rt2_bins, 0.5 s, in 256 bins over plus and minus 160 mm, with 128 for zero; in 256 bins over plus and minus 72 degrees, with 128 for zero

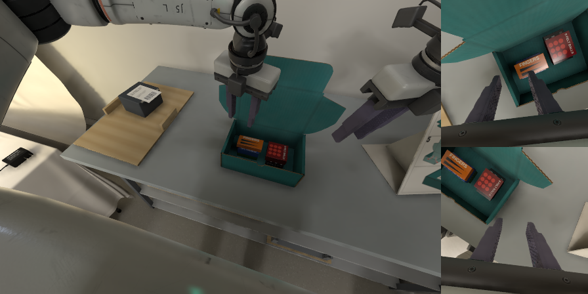R 474 -183 202, 16 9 -98, 46 -89 0, 45. L 502 71 162, 18 0 -98, -28 -96 -5, 50. Base. Head 17 52. Camera 142 22 484, 59 18 -79, 29 -96 0

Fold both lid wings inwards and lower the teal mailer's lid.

0 167 145 155 112 142 181 166 139 172 176 137 139 72 166 128 128 128 128 128
